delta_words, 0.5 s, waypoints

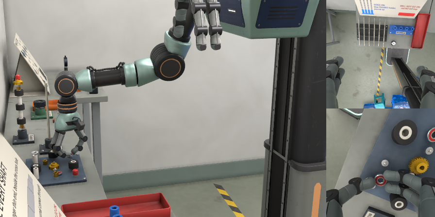R -294 560 1394, -1 100 0, -70 -1 -72, 13, tips 0 -17 129, 12 12 131, -12 14 131. L 48 97 775, 0 100 0, -27 0 96, 126, tips 0 75 145, 12 -74 147, -12 -74 147. Base. Camera 1436, 0 28 96, 100 0 0

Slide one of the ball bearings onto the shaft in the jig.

R left 43 up 168 away 55 tipaway 2 ccw 7 tipleft 15 close 13t500503498i500497499m500497498 L right 1 tipaway 0 B500500500
